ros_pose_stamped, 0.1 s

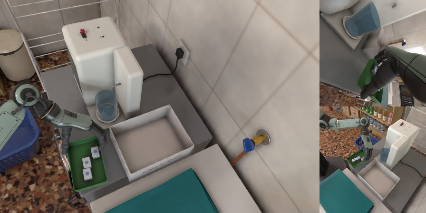R 577 -221 83, -43 -31 -85, 58 -81 0, 108, tips 20 -9 149, 27 118 150, 5 117 150, -16 112 145. Camera 301 -485 917, 54 6 -84, 31 -94 13
pose: {position: {x: 0.5773, y: -0.2214, z: 0.0833}, orientation: {x: 0.915, y: 0.294, z: -0.263, w: 0.085}}
gripper: {position: 0.1075}
thumb: {thumb_x: 0.0199, thumb_y: -0.0092, thumb_z: 0.1487}
index: {index_x: 0.0266, index_y: 0.1177, index_z: 0.1500}
middle: {middle_x: 0.0053, middle_y: 0.1172, middle_z: 0.1497}
ring: {ring_x: -0.0160, ring_y: 0.1116, ring_z: 0.1453}

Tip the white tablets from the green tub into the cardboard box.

pose: {position: {x: 0.5769, y: -0.2212, z: 0.0847}, orientation: {x: 0.914, y: 0.294, z: -0.265, w: 0.086}}
gripper: {position: 0.0930}
thumb: {thumb_x: 0.0201, thumb_y: 0.0204, thumb_z: 0.1530}
index: {index_x: 0.0266, index_y: 0.1023, index_z: 0.1522}
middle: {middle_x: 0.0052, middle_y: 0.1043, middle_z: 0.1497}
ring: {ring_x: -0.0161, ring_y: 0.1114, ring_z: 0.1453}
